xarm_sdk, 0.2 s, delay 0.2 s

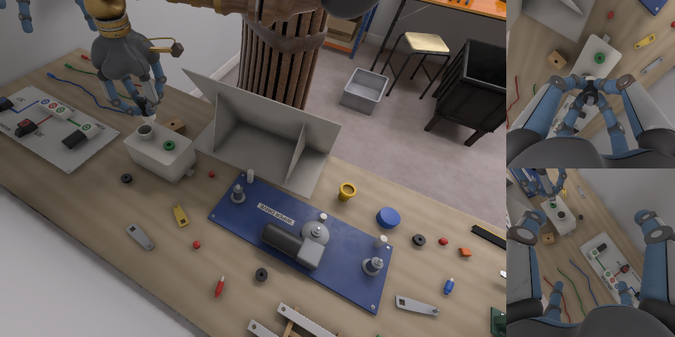R 567 10 337, 12 66 -74, 74 -55 -37, 195, tips 0 -110 179, 109 0 179, 0 109 179, -109 0 179. L 437 285 217, 0 0 -100, -35 94 0, 24, tips 0 21 178, 22 0 179, 0 -22 178, -22 0 178. Base. Camera 430 844 644, -29 -51 -81, -90 44 4
right.set_servo_cartesian([567.2, 9.8, 336.8, -153.4, -33.9, 37.8])
right.set_gripper_position(850)
right.move_thumb(0.0, -109.6, 178.9)
right.move_index(109.4, 0.0, 179.0)
right.move_middle(0.0, 109.4, 179.0)
right.move_ring(-109.4, 0.0, 179.0)
left.set_servo_cartesian([437.2, 284.8, 216.6, 179.7, 0.1, -159.4])
left.set_gripper_position(102)
left.move_thumb(0.0, 21.2, 178.2)
left.move_index(21.7, 0.1, 178.6)
left.move_middle(0.0, -21.9, 178.5)
left.move_ring(-21.5, -0.3, 178.0)
base.move(0.0, 0.0, 0.0)

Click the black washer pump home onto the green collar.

right.set_servo_cartesian([567.1, 9.7, 336.9, -153.5, -33.9, 37.8])
left.set_servo_cartesian([419.7, 318.8, 219.7, 180.2, 0.3, -177.4])
left.set_gripper_position(38)
left.move_thumb(0.0, -6.4, 160.3)
left.move_index(-19.4, -0.8, 148.6)
left.move_middle(0.9, 18.2, 149.5)
left.move_ring(16.3, -0.1, 150.2)
